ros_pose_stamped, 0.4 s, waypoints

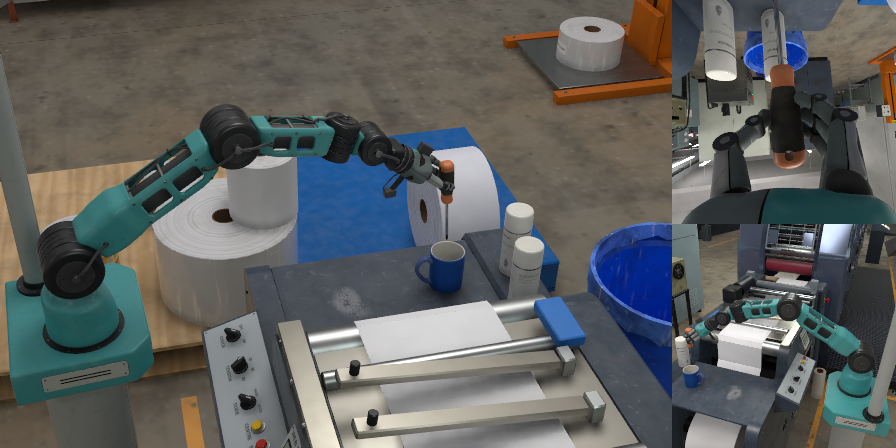R 827 56 1063, 80 5 -60, -5 100 2, 27, tips 0 -19 121, 19 17 122, 0 22 123, -19 19 123. Camera 62 -1576 2199, 25 78 -57, 95 -30 0
pose: {position: {x: 0.8270, y: 0.0556, z: 1.0632}, orientation: {x: -0.017, y: 0.893, z: 0.022, w: 0.449}}
gripper: {position: 0.0265}
thumb: {thumb_x: 0.0000, thumb_y: -0.0194, thumb_z: 0.1210}
index: {index_x: 0.0193, index_y: 0.0173, index_z: 0.1224}
middle: {middle_x: 0.0000, middle_y: 0.0220, middle_z: 0.1231}
ring: {ring_x: -0.0193, ring_y: 0.0193, ring_z: 0.1227}

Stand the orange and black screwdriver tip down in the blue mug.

pose: {position: {x: 0.8187, y: 0.0544, z: 1.0387}, orientation: {x: -0.015, y: 0.872, z: 0.026, w: 0.488}}
gripper: {position: 0.0116}
thumb: {thumb_x: 0.0000, thumb_y: 0.0025, thumb_z: 0.1111}
index: {index_x: 0.0193, index_y: 0.0077, index_z: 0.1195}
middle: {middle_x: 0.0000, middle_y: 0.0051, middle_z: 0.1172}
ring: {ring_x: -0.0193, ring_y: 0.0077, ring_z: 0.1196}
